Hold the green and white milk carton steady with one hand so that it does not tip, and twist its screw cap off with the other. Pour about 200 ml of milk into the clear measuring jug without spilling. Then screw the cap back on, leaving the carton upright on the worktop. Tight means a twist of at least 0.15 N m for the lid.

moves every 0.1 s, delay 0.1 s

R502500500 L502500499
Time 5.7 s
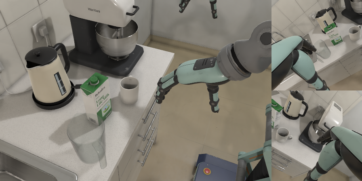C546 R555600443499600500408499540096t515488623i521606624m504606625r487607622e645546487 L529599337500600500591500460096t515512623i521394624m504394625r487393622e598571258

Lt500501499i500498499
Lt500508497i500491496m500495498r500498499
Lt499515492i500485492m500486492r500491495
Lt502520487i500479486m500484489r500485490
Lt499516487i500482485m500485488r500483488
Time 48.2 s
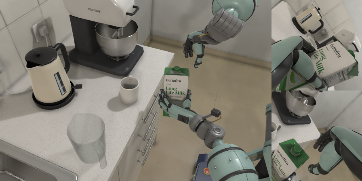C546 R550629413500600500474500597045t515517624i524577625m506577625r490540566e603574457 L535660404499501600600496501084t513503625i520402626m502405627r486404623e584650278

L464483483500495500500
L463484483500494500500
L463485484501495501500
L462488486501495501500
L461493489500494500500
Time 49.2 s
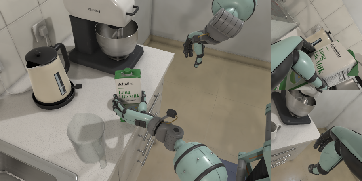C546 R550629413500600500474500597045t515517624i524577625m506577625r490540566e603574457 L493656395480501598598497520084t513503625i520402626m502405627r486404623e576648285

L487504502
L493502501500498500500
L498500500
hold
hold
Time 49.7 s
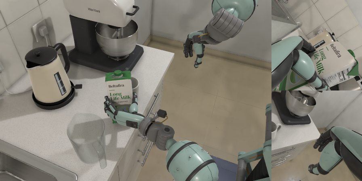C546 R550629413500600500474500597045t515517624i524577625m506577625r490540566e603574457 L488658396478500597597497522084t513503625i520402626m502405627r486404623e574650289

hold
hold
L503497499
L503496498
hold
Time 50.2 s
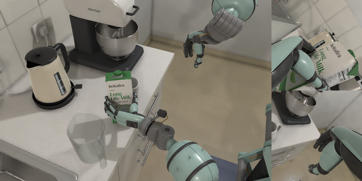C546 R550629413500600500474500597045t515517624i524577625m506577625r490540566e603574457 L488658396478500597597497522084t513503625i520402626m502405627r486404623e575650289

hold
hold
L502498499501500501500
L503499498502500501500
L504501497504501502500t506460500i499521502r501507500
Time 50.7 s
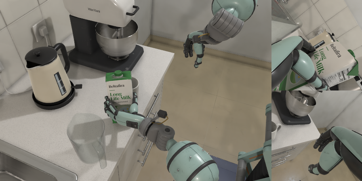C546 R550629413500600500474500597045t515517624i524577625m506577625r490540566e603574457 L488659395478499597597497522084t513503625i520402626m502405627r486404623e576651289

L503502496505501503500
L504503496506501504500
L504502494507500504500
L503504493507499502500r501508501
L502506490506499501500e532542564
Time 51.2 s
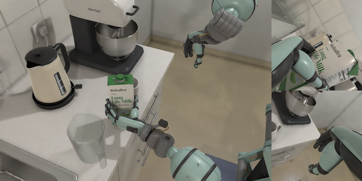C546 R550629413500600500474500597045t515517624i524577625m506577625r490540566e603574457 L488661393479488597598500521084t514503625i519403626m502405627r486405623e590672303

L503505490506499500500e525530559
L503505492506499500500e514517546
L503500495505499501500e503507531
L502500497
L501499498502500500500
